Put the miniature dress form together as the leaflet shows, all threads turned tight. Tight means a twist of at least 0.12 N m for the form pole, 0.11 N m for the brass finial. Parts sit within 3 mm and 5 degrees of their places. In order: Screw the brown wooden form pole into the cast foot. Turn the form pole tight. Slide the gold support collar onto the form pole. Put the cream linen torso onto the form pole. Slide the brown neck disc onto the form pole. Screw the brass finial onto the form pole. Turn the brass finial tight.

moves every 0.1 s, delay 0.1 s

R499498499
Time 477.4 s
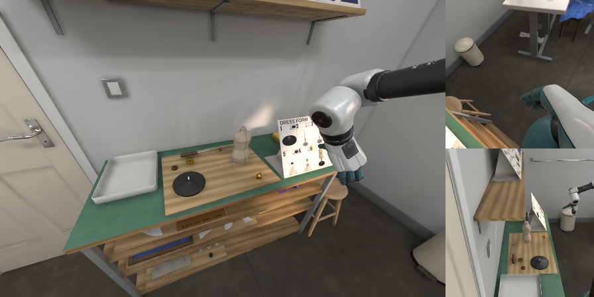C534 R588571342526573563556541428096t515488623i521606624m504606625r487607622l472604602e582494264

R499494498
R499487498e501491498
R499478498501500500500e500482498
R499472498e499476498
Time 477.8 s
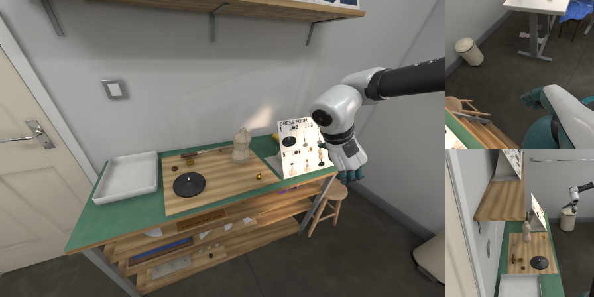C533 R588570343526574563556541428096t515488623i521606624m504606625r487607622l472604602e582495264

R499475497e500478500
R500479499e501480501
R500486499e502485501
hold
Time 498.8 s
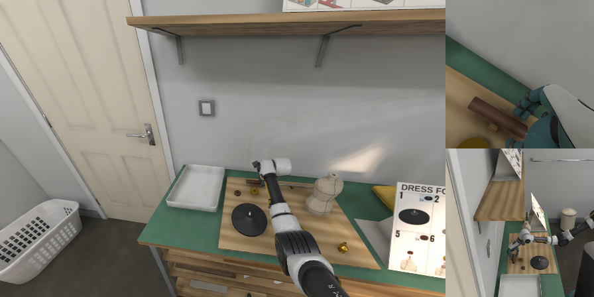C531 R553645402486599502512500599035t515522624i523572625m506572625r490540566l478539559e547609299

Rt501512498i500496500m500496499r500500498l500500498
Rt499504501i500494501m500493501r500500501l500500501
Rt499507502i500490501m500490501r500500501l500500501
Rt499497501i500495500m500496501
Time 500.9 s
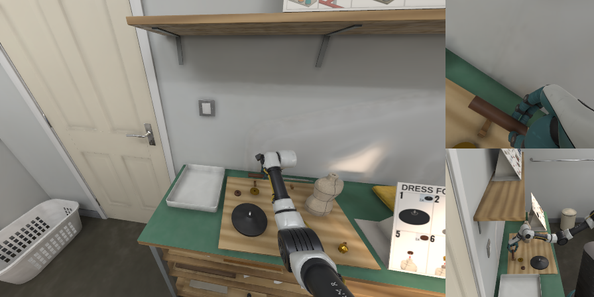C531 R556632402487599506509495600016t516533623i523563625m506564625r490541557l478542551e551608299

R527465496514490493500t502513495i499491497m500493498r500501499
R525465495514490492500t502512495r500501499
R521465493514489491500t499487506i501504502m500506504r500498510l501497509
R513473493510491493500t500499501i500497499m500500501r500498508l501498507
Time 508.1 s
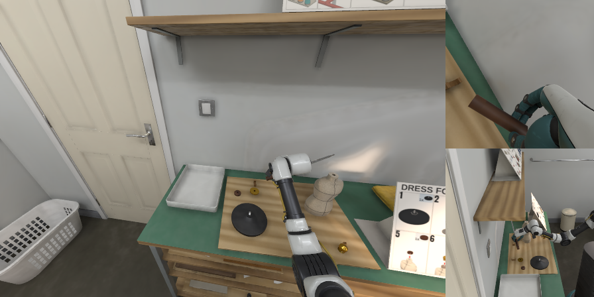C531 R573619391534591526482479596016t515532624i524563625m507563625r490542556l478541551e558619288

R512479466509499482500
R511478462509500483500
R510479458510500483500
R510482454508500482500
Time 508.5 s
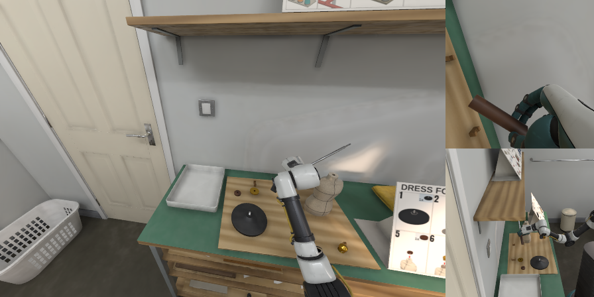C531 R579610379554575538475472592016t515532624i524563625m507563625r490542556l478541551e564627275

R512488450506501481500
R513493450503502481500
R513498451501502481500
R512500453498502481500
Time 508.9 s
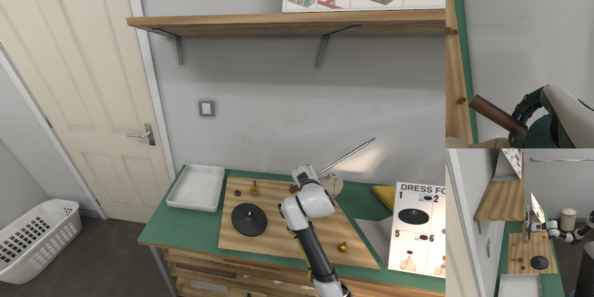C531 R585605360571555544467471590016t515532624i524563625m507563625r490542556l478541551e574631257

R511501455497502480500
R508501458496501480500
R505501460496500481500
R502500464496500482500
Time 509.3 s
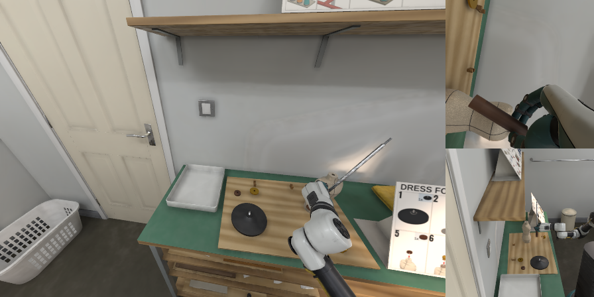C531 R590605341584535541462483591016t515532624i524563625m507563625r490542556l478541551e588627237

R500499469496499484500
R498499477496499488500t504528488r500501500
R498499484497499491500
R498499492498499495500
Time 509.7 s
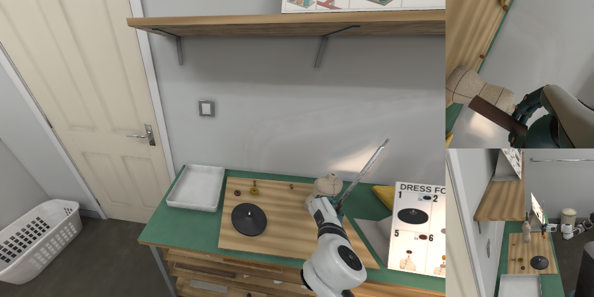C531 R591604329589518542458497591016t515532624i524563625m507563625r490542556l478541551e598618225

hold
R498499500
R498499500500501500500
hold
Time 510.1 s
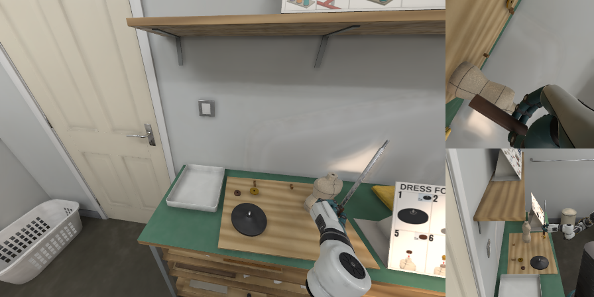C531 R591604327589514543457500590016t516532624i524563625m507563625r490543556l478541551e602614223

hold
hold
hold
hold
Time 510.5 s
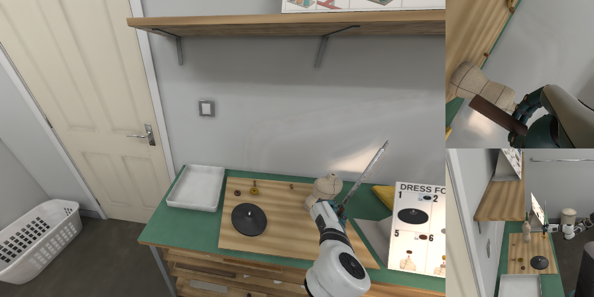C531 R591604326590514542458500591016t516532624i524563625m507563625r490543556l478541551e600616223

R496499502
hold
hold
hold
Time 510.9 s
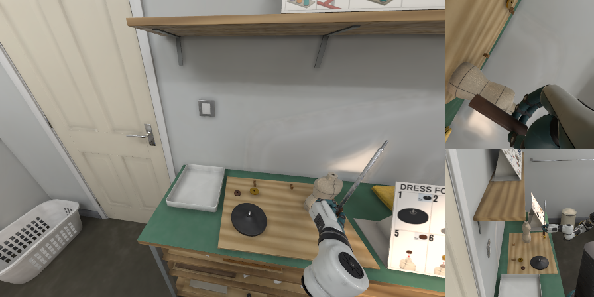C531 R590604327590514542458500591016t516532624i524563625m507563625r490543556l478541551e597619223

hold
R498499500 B500502502
B501512509
B501526520
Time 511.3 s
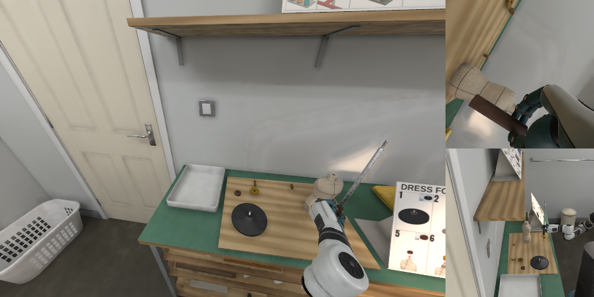C531 R590604327590515542458500591016t516532624i524563625m507563625r490543556l478541551e597619222

B501540531
B501551540
B502557545
Rt502528488m498487495 B502557545
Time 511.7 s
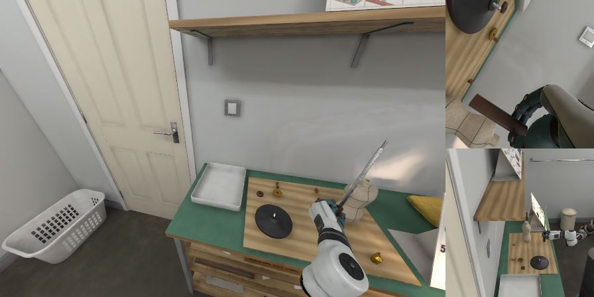C531 R590604326590514542458500591016t516532624i524563625m507563625r490543556l478541551e598620221

B501554542
B501544534
B501531524
B500516513
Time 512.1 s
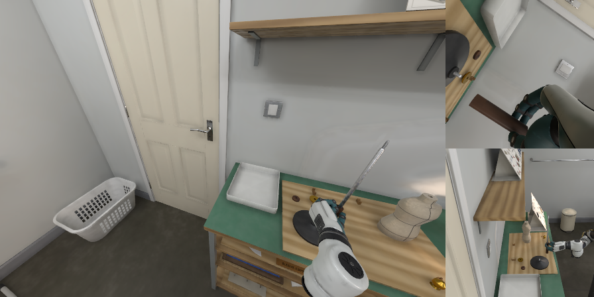C531 R591604327590514542458500591016t515532623i524563625m505563625r490543556l478541551e601619222

hold
hold
hold
hold
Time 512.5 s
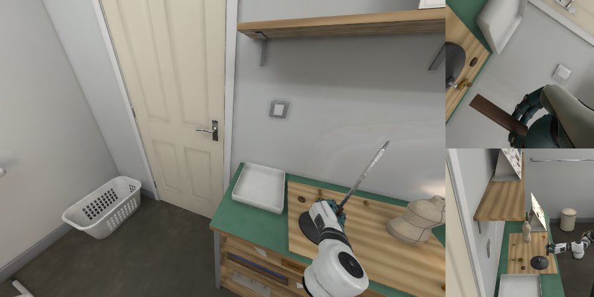C531 R590605327590515542458500591016t516532623i524563625m505563625r490543556l478541551e597618223

hold
hold
hold
hold
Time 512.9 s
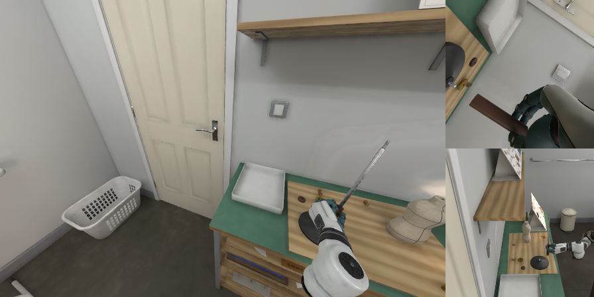C531 R590604327590514542458500591016t515532623i524563625m505563625r490543556l478541551e597619223

R500500503
R501501507
R504503513
R507505518t501527489m500488495
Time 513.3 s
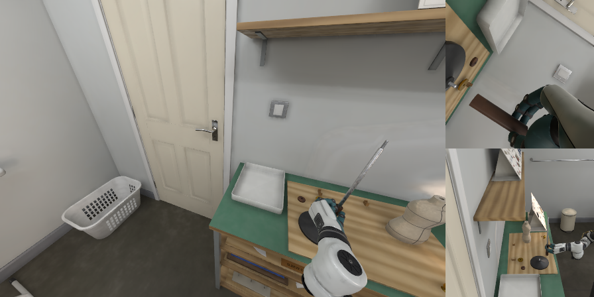C531 R591605329590514542458500591016t515532623i524563625m505563625r490543556l478541551e598618223

R511506522
R513507524
R510511520500499500500
R506515512
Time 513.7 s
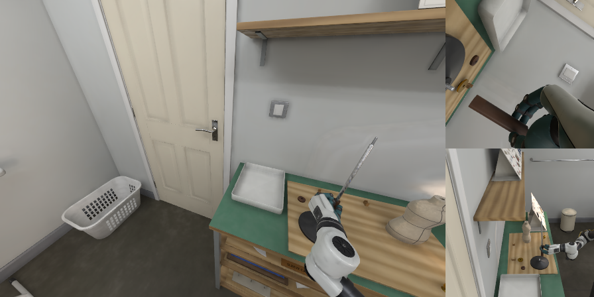C531 R597608338590514542458500591016t515532623i524563625m506563625r490543556l478541551e601616229

R502514505
R499510502
R498505500
hold
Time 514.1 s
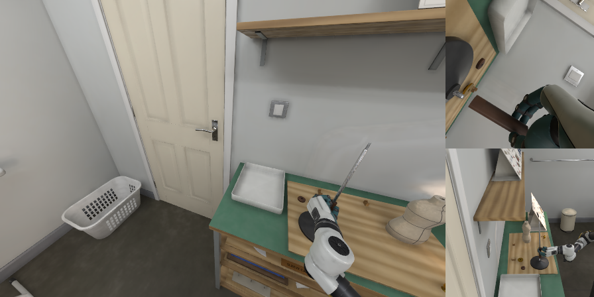C531 R598614340589514542457500590016t515532623i524563625m506563625r490543556l478541551e598618228

hold
hold
R498498500
hold
R499500500501500498500
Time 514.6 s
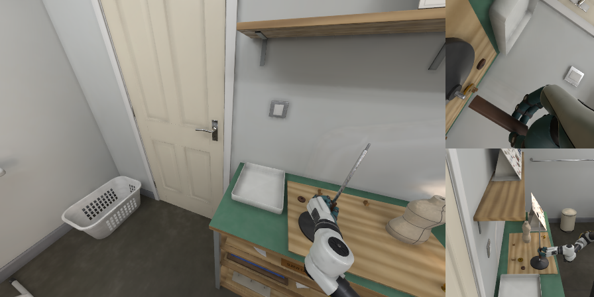C531 R598615340589514542457500590016t515532623i524563625m506563625r490543556l478541551e598619228

R499502500502500496500
R499504500502500496500
R499503500502500496500
R499501500
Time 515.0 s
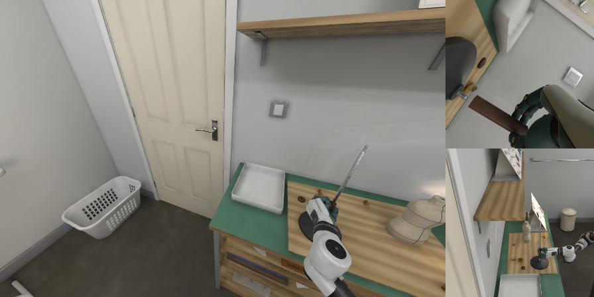C531 R598616340590510543457500590016t515532623i524563625m506563625r490543556l478541551e596620227

hold
hold
hold
hold
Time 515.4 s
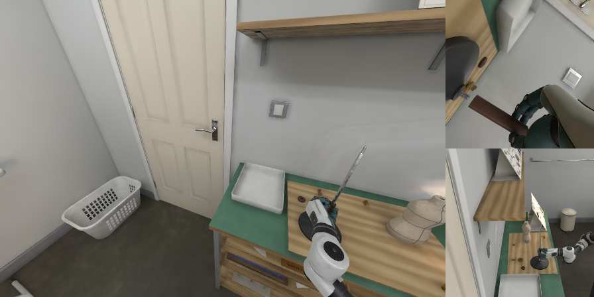C531 R598616340590508543457500590016t515532623i524563625m506563625r490543556l478541551e595621226

hold
R499498499
hold
hold
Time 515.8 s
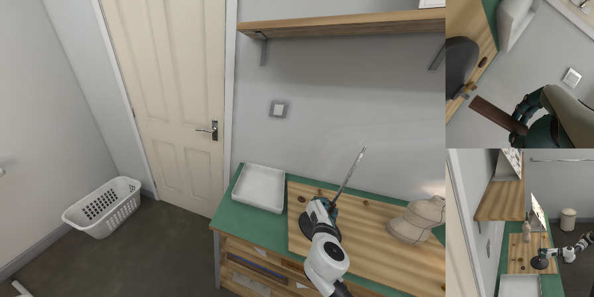C531 R598616340590508543457500590016t515532623i524563625m506563625r490543556l478541551e596621226

hold
R498501500
R498504500
R498506500
R499505500
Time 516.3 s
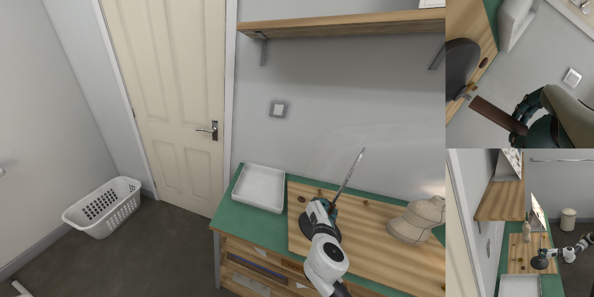C531 R598617340590508543457500590016t515532623i524563625m506563625r490543556l478541551e595621226

R499502500
hold
hold
hold
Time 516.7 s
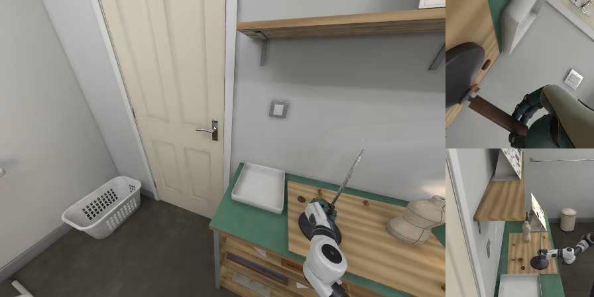C531 R598619340590508543457500590016t515532623i524563625m506563625r490543556l478541551e594622225

R499500500
R499501500
R498502500
R498502499
hold
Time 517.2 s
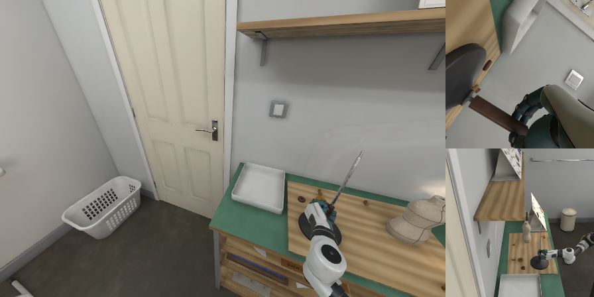C531 R598620340590508543457500590016t515532623i524563625m506563625r490543556l478541551e593623225

R499499500500500500500
hold
Rt503528488m500487494
hold
Rt501514496i499493498m500493498
Rt499500500i500500501m499500500
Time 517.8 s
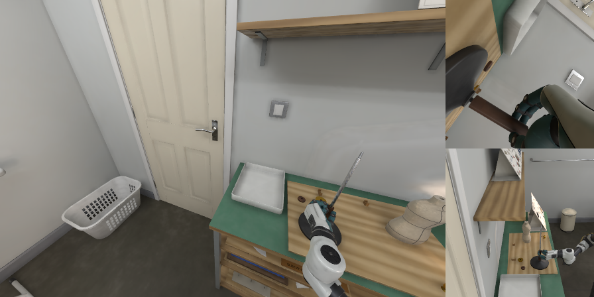C531 R598621340590508543457500590017t514532624i524563625m506563625r490543556l478541551e593623225

Rt500498500i500502500m499502500
R500499500499500501500t500496500i500504500m500504500
R500499501t500489500i500511499m500510500r500499502l500499501
R500499501t501476500i500523500m500522500r500498504l501497503
R501499502500500501500t501477500i500522500m500522500r500499503l500498505
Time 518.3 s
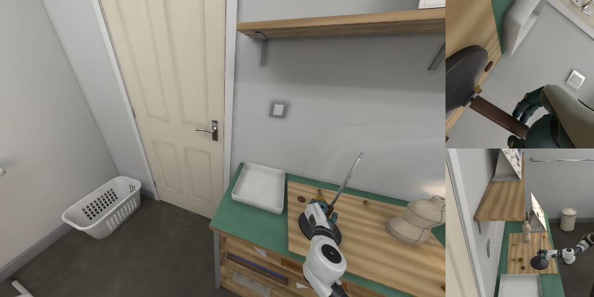C531 R598621340590509543457500590026t514527624i524568625m506568625r490543557l478541551e593622225

R503499504499500502500i500514500r500499506
R505500506498500503500l500500502
R507500507498500504500t500498500r500499505l500501503
R508500508498500505500r500500502
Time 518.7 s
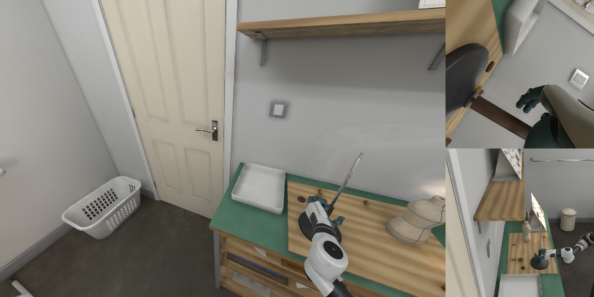C531 R600622342590513542457500590070t515504624i524589625m506590625r490541563l478539556e595621227

R509501509498500505500r500500502l501501503
R508501509497500505500
R507501508497500505500l501500501
R508501507498501504500l500499501
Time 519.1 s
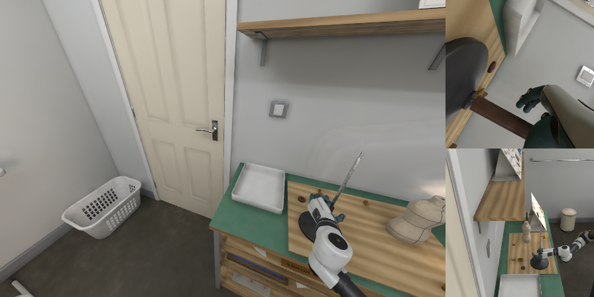C531 R604623345588521542457500590071t515504624i524589625m506590625r490540563l479540559e600617230

R509502506499501503500
R505502510
R500502520499500502500r500500504
R488498519r500499502
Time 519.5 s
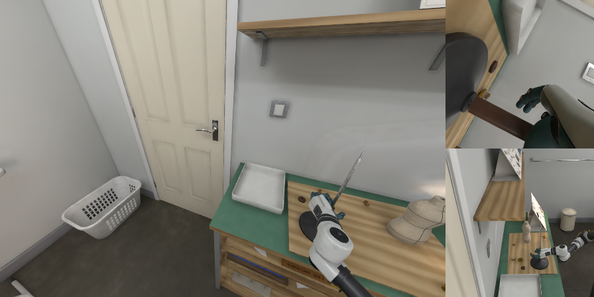C531 R606624349588524541458500591071t515504624i524589625m506590625r490541566l478539560e600617233

R478497506r500499501
R473497496
R471498493t500505501r500500499
R472497494
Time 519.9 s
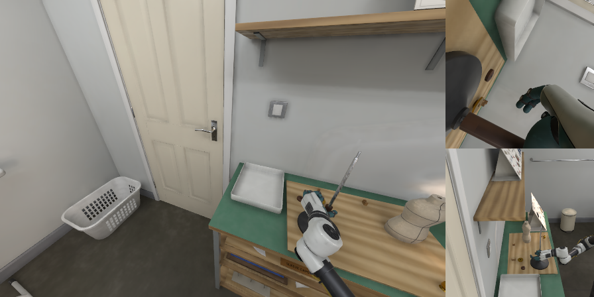C531 R598624351587525542457500590075t516499624i524589625m506590625r490540567l478539560e588627236

R476497495t499508501
R488497492t500513501
R504498485t499516501
R523499489t499516501
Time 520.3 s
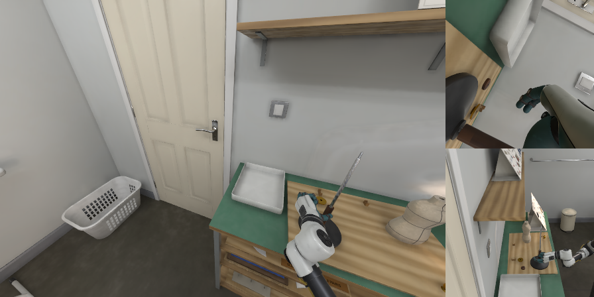C531 R593623347588525541457500590075t516499624i524589625m506590625r490540566l478539560e579633234

R538499505
R535498520t500501500
R514498525t500495500
R491498517t500493500
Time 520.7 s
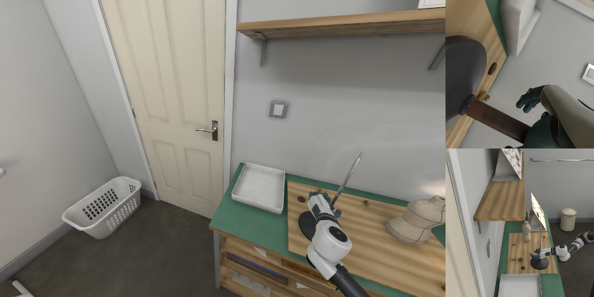C531 R605624350588525541457500591064t515511625i524589625m506590625r490540566l478539560e598619233

R478498504t500497500
R474498496t501503501
R471498494t501507501
R472498494t500508501
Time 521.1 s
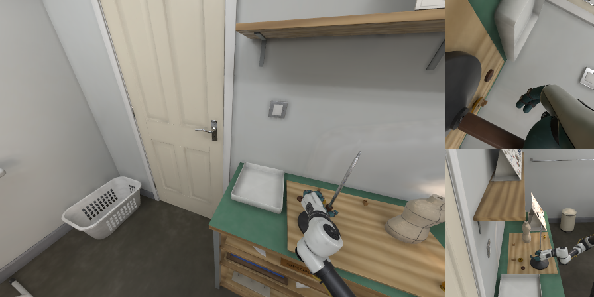C531 R598624351587525542457500590077t515498624i524589625m506590625r490540566l478539560e589626236

R476498495t500511501
R488497492t501514501
R503497485t501517501
R522498489t501516501
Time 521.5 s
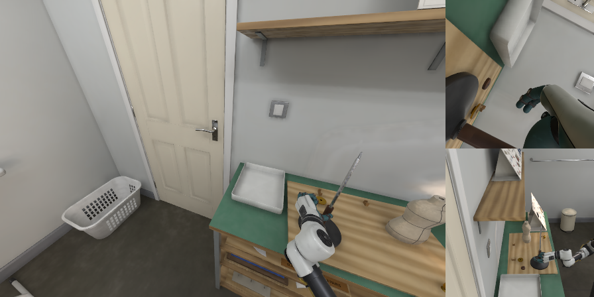C531 R592624348588525541457500590078t515497624i524589625m506590625r490540566l478539560e579633234

R538499505t500511500
R534499520t500503500
R513499525t499495500
R491498517t499492500
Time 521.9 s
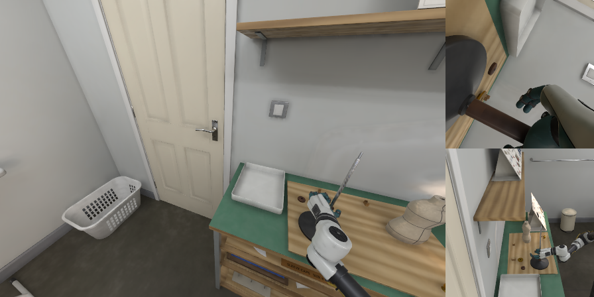C531 R605624350588525541457500591062t516512625i524589625m506590625r490540566l478539560e598619234

R478497504t499495500
R474498496
R471498493t500505501
R472497494t499507501
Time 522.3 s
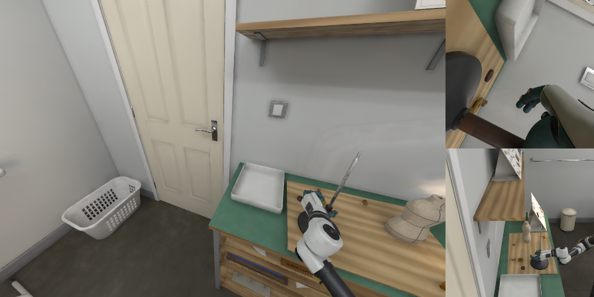C531 R598624351587525542457500590076t515498624i524589625m506590625r490540566l478539560e588626236

R476497495t499509501
R488497492t500513501
R503497485t500516501
R522499489t500516501
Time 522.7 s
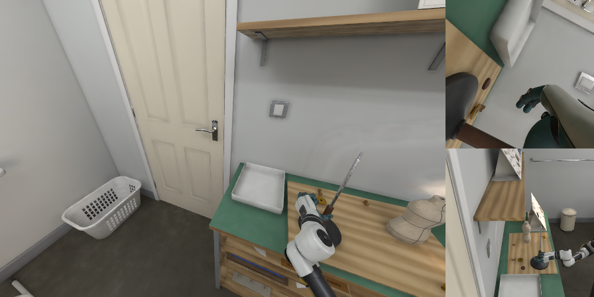C531 R593623347588525541457500590076t515499624i524589625m506590625r490540566l478539560e579633234

R538499505t499511500
R535498519t500501500
R513498524t500495500
R491498517t500493500
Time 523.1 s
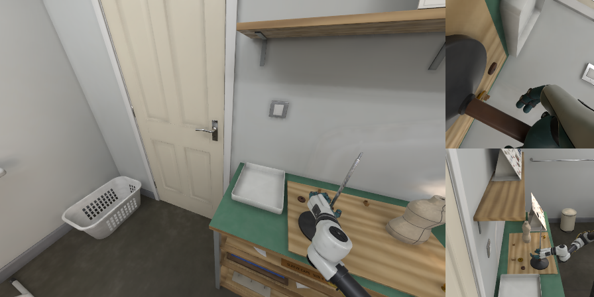C531 R605624350588525541457500591063t515511625i524589625m506590625r490540566l478539560e598618233

R478498504t500496500
R473498497
R471498494t500505501
R472498494t500507501
